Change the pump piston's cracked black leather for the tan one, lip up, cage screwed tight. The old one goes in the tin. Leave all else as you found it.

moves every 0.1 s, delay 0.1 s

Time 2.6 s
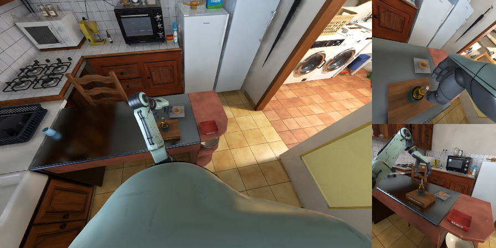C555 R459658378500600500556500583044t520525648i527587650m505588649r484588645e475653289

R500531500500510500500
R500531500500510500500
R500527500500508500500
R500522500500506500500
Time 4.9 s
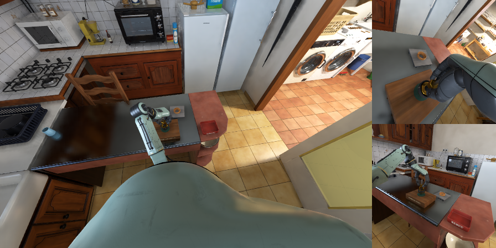C555 R459678379500600500573500569026t520532649i527578650m505578650r484574646e476655284

Rt503529490i500482494m500493497
R500500499500493500500t502529490m500492497
R501501500500481500500t502529490i499481494
R501500500499471500500t502526491i498482494
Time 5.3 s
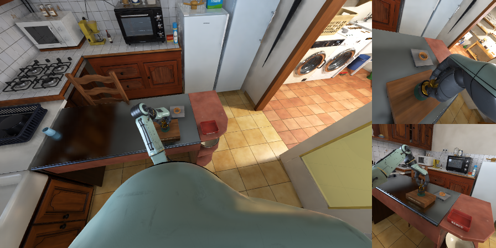C555 R459678378500600500567500574021t520536648i528576650m505578649r484572645e477656283

R502500499499465500500t503529489i498482493m501491496
R502501499500463500500t503533487i499479492m501490496
R502500499501462501500t504537485i500477491m501489496
R502500499500463501500
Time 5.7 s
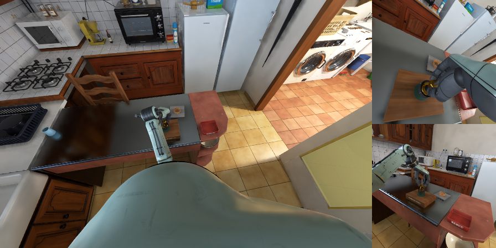C555 R459679378501600499520500598020t520537648i528575650m505577649r484572645e484659277

R502500499500463500500t504538484i498476491m501487495r500498500
R501501500500464500500
R501501500500464501500
R502501500500463501500
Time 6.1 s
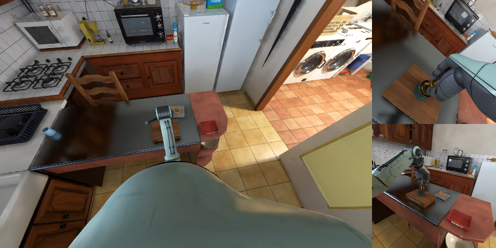C555 R459678378501600500471500596020t520537648i527575650m505577649r484571645e489660276

R502501501500462501500
R502501501499462500500
R502501501499463500500
R501500501500466501500
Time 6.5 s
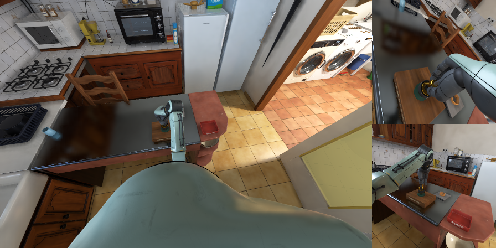C555 R459678377501600500420500559020t520537648i527575650m505577649r484570645e493657284

R501500501500474501500
R501500502499484500500
R500500502499493500500
R500500501500498500500
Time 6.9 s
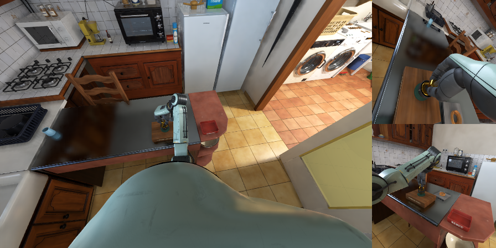C555 R460678377500600500405500530020t520537648i527575650m505577649r484570645e494653293

hold
hold
R500500501500501500500t502522493i500486496m500493498
Rt500502500i500499500m500499500
R500501501500501500500t500499500i500501500m500501500r500501500
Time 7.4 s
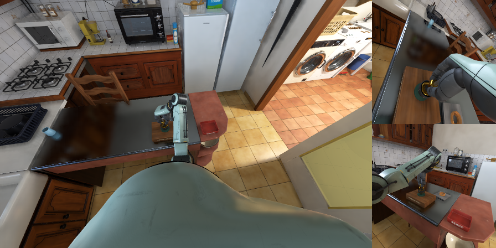C555 R460678377500600500404500529020t520537648i527575650m505577649r484570645e495653293

R499502501
R498507500501500500500t500500499i499501499m500501499r500502500
R496512498502499500500m500501500r500502500
R494514496504499499500t499498499i500505500m500505500r500505500
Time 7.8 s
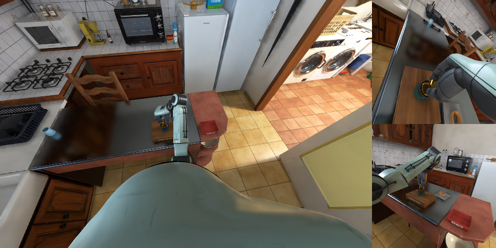C555 R459679377500600501405499530025t521533648i527577650m505579649r484572645e494653293

R493513498504500498500t499493500i500508500m500509500r500511500
R495508509496503501500t499489500i500510500m500512500r500515500
R499504521487507503500t499490500i500509500r500513500
R499503525483508499500t500494500r500509500
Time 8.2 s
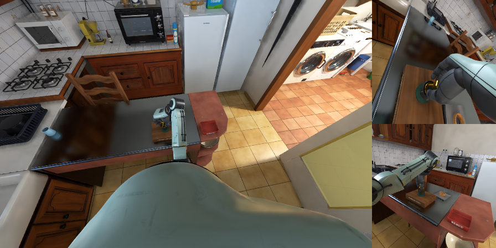C555 R457685378500600502405500531040t520527648i527585650m505588649r484583646e494654292

R495504524483508494500m500500501r500504500
R489505519486508487500t498500500m500499500
R485506513489507482500t498502501
R482506507494506480500t498504501m500499500
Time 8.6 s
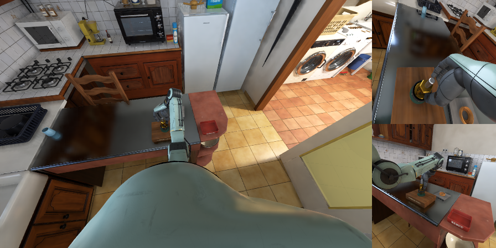C555 R455687386508597476411518541053t520518648i527590650m505592650r484591646e489642308

R481505502499505480500
R483504495506505482500t502506500
R486502489511505486500t504504500
R491500485514505492500t505503500
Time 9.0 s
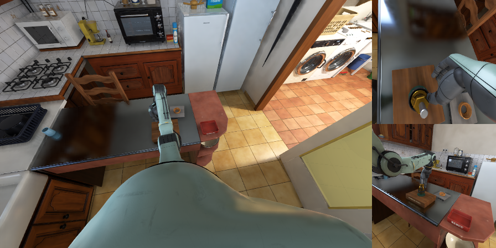C555 R449689387533590471423543548050t515521649i527590650m505591650r484591646e479637312

R496498483516504497500t506500500
R503496483517504502500t505499500
R509495484517505508500t504497500
R514494486515506513500t502495500
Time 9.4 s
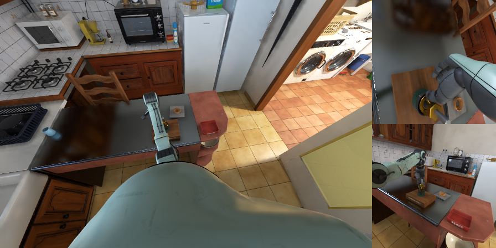C555 R447688383537592486429538560045t519526649i527590650m505591650r484591646e478649297

R519494489512507516500t501494500
R523494494508508518500t500494500
R524495500502508519500t499493501
R522497508495508517500t497495501
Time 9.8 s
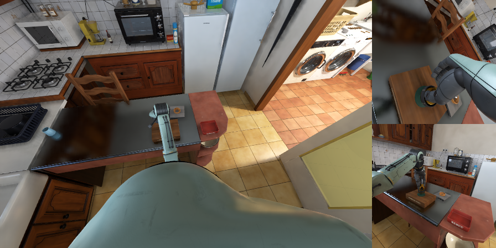C555 R452685379517599503431509572047t523524648i527590650m505591650r484591646e488658281

R519501515489509513500
R514504520484509507500t496498500
R507505522481508502500t495500499
R500505521480507496500t495502499
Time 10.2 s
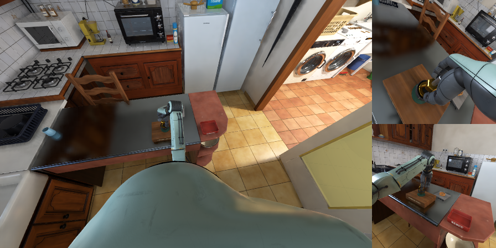C555 R460685384494599488442506581054t523517649i527590650m505591650r484591646e493655289

R494506518482506490500t496504499
R488505514486506486500t498505500
R484504509491506483500t500506500
R482503502497505482500t502506500
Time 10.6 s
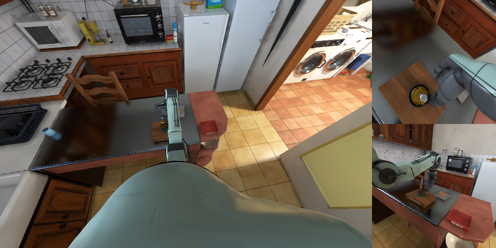C555 R459688390501593464451532581054t517517648i527590650m505591650r484591646e487643307

R482501495504504483500t504505500
R485499489511504486500t506503500
R490497484516505490500t506500500
R496495481519506495500t506498501
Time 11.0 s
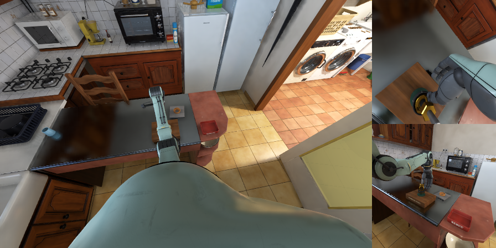C555 R453688390522590463469542585046t516526648i527590650m505591650r484591646e478641307

R503494480520506500500t504495501
R508494481519506505500t502494501
R514495483518506510500
R519496486514507514500t500493501
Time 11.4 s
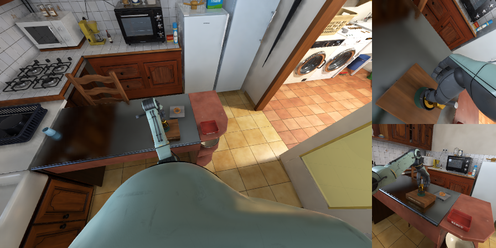C555 R453685385520597489478516596045t522526648i527590650m505591650r484591646e481654288

R523497491507508516500t498494500
R524499499500508517500t497495500
R523502507493508516500t496497500
R519505513487508513500t495499500
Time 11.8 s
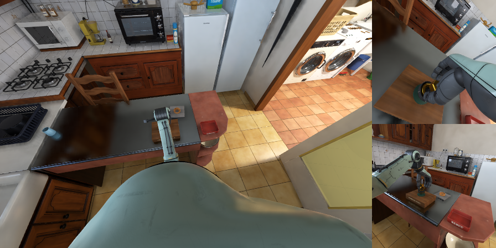C555 R460684382496600499489500599052t523519649i527590650m505591650r484591646e489660276

R514506517482508508500t495501500
R508506519480507503500t495503499
R501506519480506498500t497505499
R495505516482506494500t499506499
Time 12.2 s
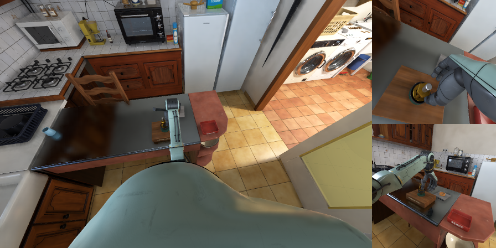C555 R465687388482595476499525597055t518516649i527590650m505591650r484591646e491654292

R489503512486505489500t502506500
R485501508491505485500t504505500
R483499502498505483500t506504500
R482497495506505483500
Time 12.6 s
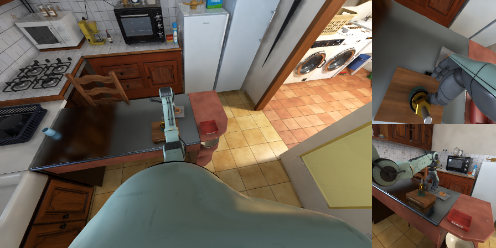C555 R462688392492589455513545588048t515523648i527590650m505591650r484591646e484642308

R484496488512505484500t506499501
R488494483517505487500t505496501
R494493479521506492500t503494501
R501494478522507497500t501494501
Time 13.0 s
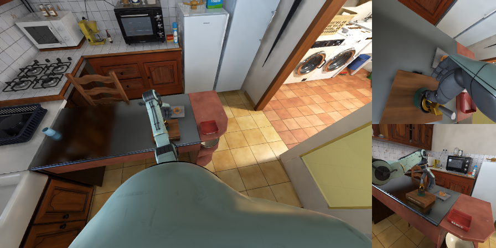C555 R458687390508594466527531591044t520527648i527590650m505591650r484591646e476646300

R508496478519507503500t500493501
R514497480516508508500t498494500
R520499485511508513500t497495500
R523501491505508516500t496496500
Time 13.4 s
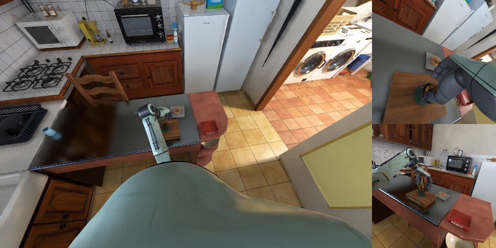C555 R460684383504600497540501592049t523522649i527590650m505591650r484591646e481657281

R524504498497508517500t496498500
R522506505491508517500t495500500
R518507512486507515500t496503500
R513507516482506511500t497504500
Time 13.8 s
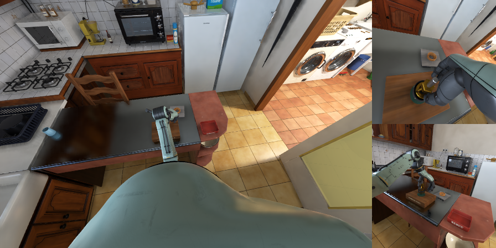C555 R468686382479598496549514586055t520516649i527590650m505591650r484591646e488659279

R507506518481506506500t499506499
R501504517481506500500t502506499
R493502515484505494500t504506500
R487499511488505488500t505504500
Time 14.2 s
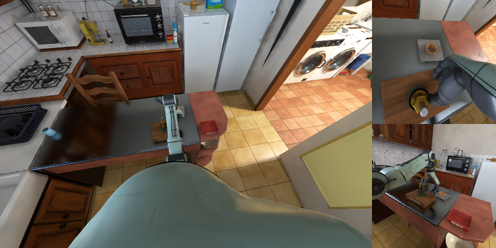C555 R470688387467590472554542573051t515520648i527590650m505591650r484591646e488650297

R483496505495505483500t505502500
R481494500501505481500t505499501
R481493493507505480500t505497501
R484493486512506481500t503495501
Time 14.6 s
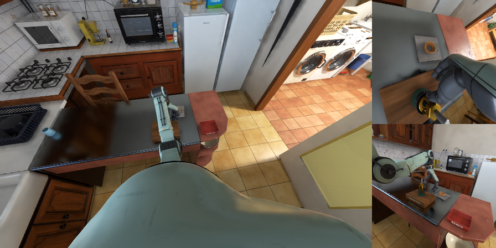C555 R465687390484592465568536563044t519527648i527590650m505591650r484591646e479641307

R488494481516507485500t502494501
R491492479518506490500
R492487480516503496500t499494500
R494484483512501501500t497495500
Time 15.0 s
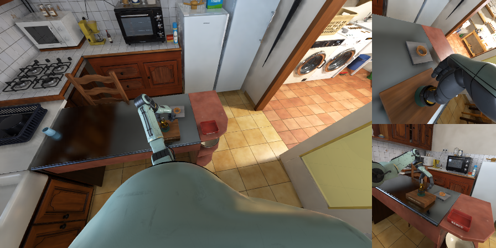C555 R461684385503599487580506560047t524524649i527590650m505591650r484591646e473648295

R497485486507500503500t496496500
R499489489504499502500t497500500
R499495494t499502500
hold
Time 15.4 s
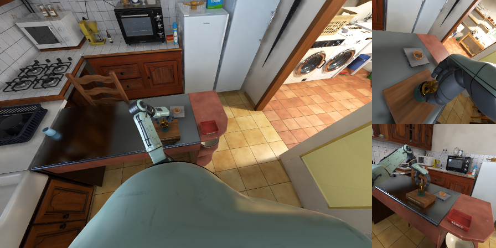C555 R459677379500600500580500560052t520519649i527590650m505591650r484591646e474653287

R500500500
hold
Rt500503500i500498500m500497500r500497500
Rt500506500i500496500m500495500r500495500
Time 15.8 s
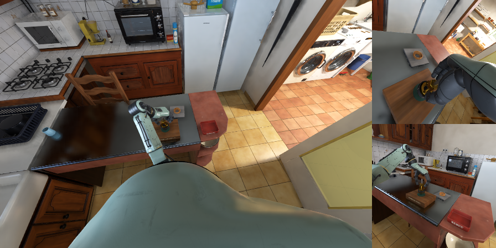C555 R459677379500600500580500560050t520521649i527590650m505591650r484591646e474653287

Ri500496500m500495500r500495500
Rt500505500i500496500m500495500r500495500
Rt500505500i500496500m500495500r500495500
Rt499505500i500496500m500495500r500495500
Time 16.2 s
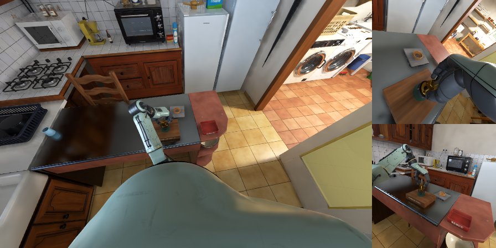C555 R459677379500600500580500560038t520527649i527585650m505584650r484585646e474653287

Rt499505499i500496500m500495500r500495500
Rt500505499i500496500m500495500r500495500
Rt500505500i500496500m500495500r500495500
Rt500499500i501496500m500495500r500495500
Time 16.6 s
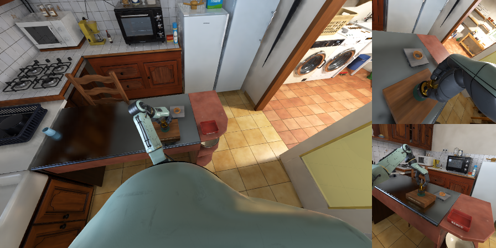C555 R459677379500600500580500560027t519533648i527580650m505578650r484578646e474653287

Ri501496500m500499500r500495500
Rt500504499i500499500m500498499
Rt502521495i499492498m500494498
Rt503534488i499484494m501490495
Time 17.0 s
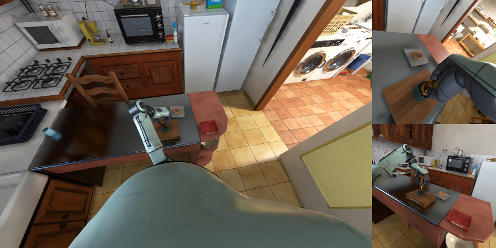C555 R459677379500600500580500560025t519533649i527577650m505576650r484573646e474653287

R500500500500496500500t503530490m501490496
R501500500500484500500t502528491m501489496r500499500
R501500500500472501500t502528490i500484495m500488496
R500500499500465501500t503532488i499482494m500487495
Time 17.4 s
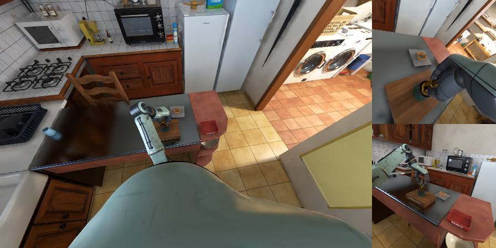C555 R459677378500600500569500573021t520536648i527576649m505576650r484572645e476655285

R500500499500462500500t504537485i499480493m501486495
R501500499500461500500t504538484i499479492m501486494
R501500499500461501500t503538484
R501500499500462501500
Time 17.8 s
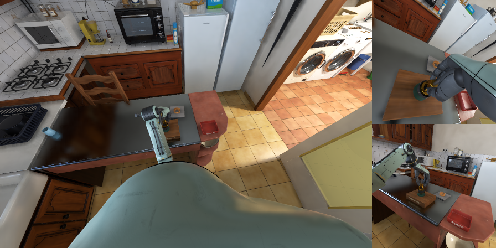C555 R459677378501600499518501598020t521537648i528576649m504576650r484572645e484659277

R501500500501463501500
R501500500501467501500
R501500500500475501500
R500499500500485500500
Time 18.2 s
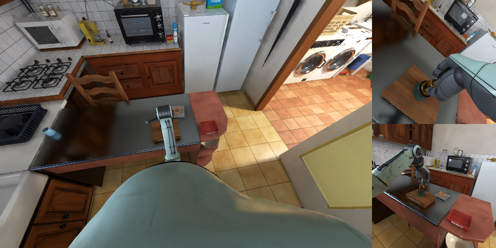C555 R459677378500600500467500594020t520537648i528576649m504576650r484572645e489660276

R500496500500494500500
R500495500
hold
hold
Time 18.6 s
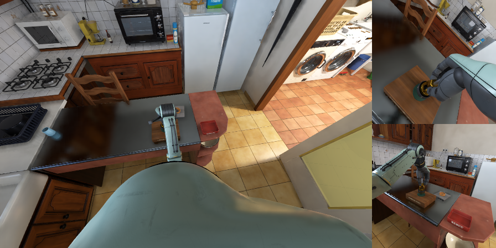C555 R459676377500600500458500591020t520537648i528576649m504576650r484572645e491660278

hold
R500496500
R500493500500501500500
R498487501500508500500t502537484m502485494
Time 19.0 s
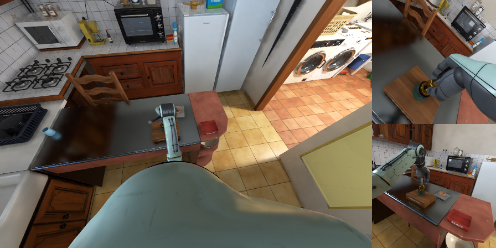C555 R459675378500600500459500591020t520537648i528576649m504576650r484572645e490660278

R494482502500516500500
R487485504500522500500
R481493506500526500500
R477499508500528500500
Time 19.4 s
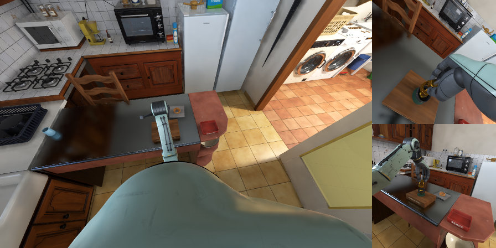C555 R455670379500600500484500599020t519537648i528576649m505577651r484572645e487658280

R476499509500528499500
R477500508500528499500
R478502507500527500500
R480511506500524500500
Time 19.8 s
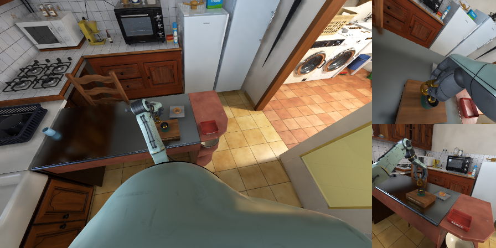C555 R445670383500600500527500596020t519537648i528576649m505577651r484572645e477655285

R484520506500520499500
R491528503501512499500
R497530501501503500500
R500526499
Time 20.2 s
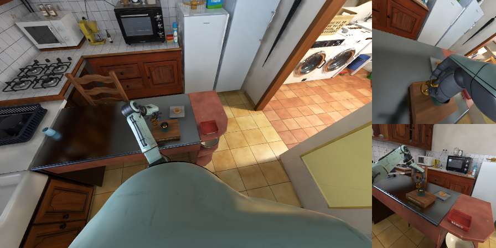C555 R440678385501600500550500587020t519537648i528576649m505577651r484572645e470652287

R501517499
R501509499m501483492
R500505500
hold
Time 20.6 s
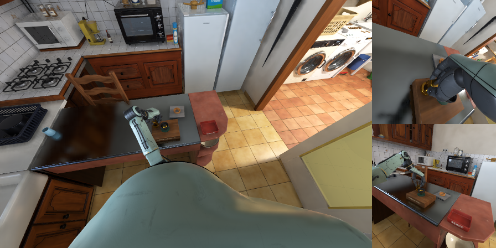C555 R440687385500600500549500587020t519537648i528576649m505577650r484572645e472653285

hold
hold
R501501500t502528489i499484494m501488495
R500501500500501500500t500510498i500495499m500496499
Rt500499500i500501500m500501500
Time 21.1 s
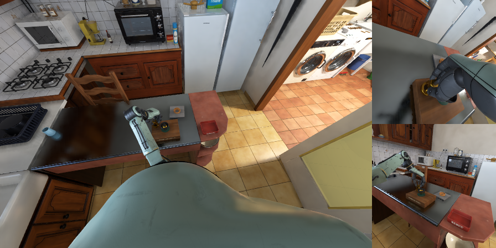C555 R440687385500600500549500587020t519537648i528576649m505577650r484572645e472653285

Rr500501500
Ri500501500m500501500r500502500
R501499500t500500499i500501500r500502500
R501493500t500498500i500503500m500503500r500504500
R500486500t500493500i499508500m500507499r500508500
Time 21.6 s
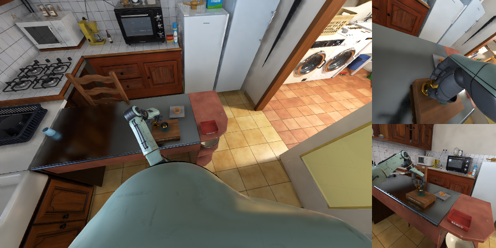C555 R440687385500600500550500587025t519534648i528578650m505579651r484574645e471653285

R500476500500499500500t500489500i499511500m500509499r500512500
R501469499t500488500i499512500m500509499r500512500
R505468499499501500500t500490500i500511500m500509500r500513500
R511471497499502500500t500491500i500510500m500510500r500513500
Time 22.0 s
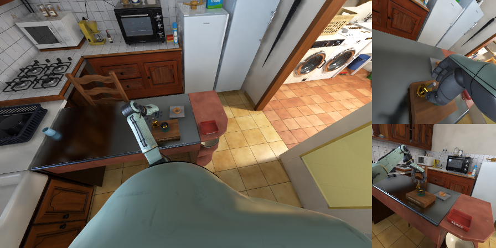C555 R440678384500600500549500587046t519524648i527589650m505588649r484585646e470652287

R520483494500503500500t500490500i500511500m500510500r500513500
R529494492500505500500i500507500m500508500
R533503491499505500500i500503500
R530508491499505500500i500499500
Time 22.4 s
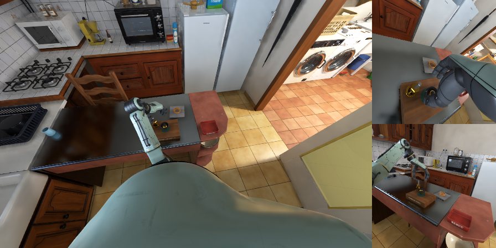C555 R450670382500600500554500584071t519512648i527603650m505601650r484601646e473653287

R522518494
R512526497500502499500
R505530498
R501529499
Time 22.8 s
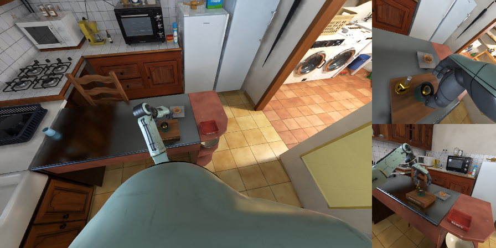C555 R458679379500600500558500581072t519511648i527602650m505602650r484602646e478656282

R500525500
R500519500
R500512500
R500507500
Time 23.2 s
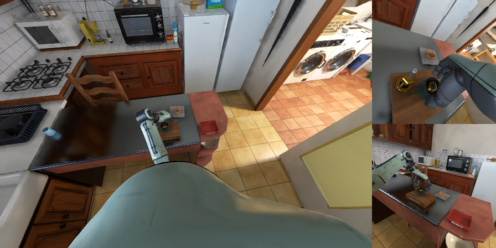C555 R459689379500600499558500581072t519511648i527602650m505602650r484602646e480658279

R500503500
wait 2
Rt500503500i500498500m500498500r500498500
Rt500506500i500494500m500495500r500495500
Rt500506500
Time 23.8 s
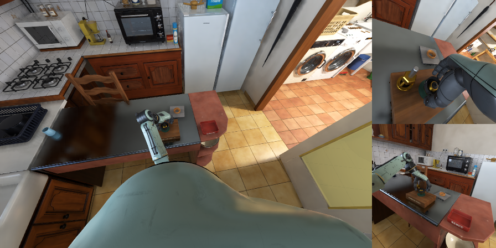C555 R459690379500600500558500581071t519511648i527601650m505602650r484602646e480658278

Rt500505500i500495500m500495500r500495500
Rt500504500i500495500m500495500r500495500
Rt500504500i500495500m500495500r500495500
Rt500504500i500495500m500495500r500495500
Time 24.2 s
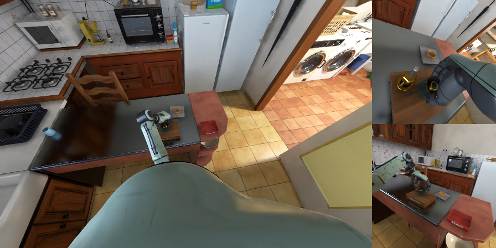C555 R459690379500600500558500581056t519518648i527593650m505594650r484594646e480658278

Rt500499500i500496500m500501500r500495500
Rt500503500i500499500m501500500r500496500
Rt501509499i500497499m501498499
Rt501516498i500494499m500496499
Rt501515498i500493499m500495499
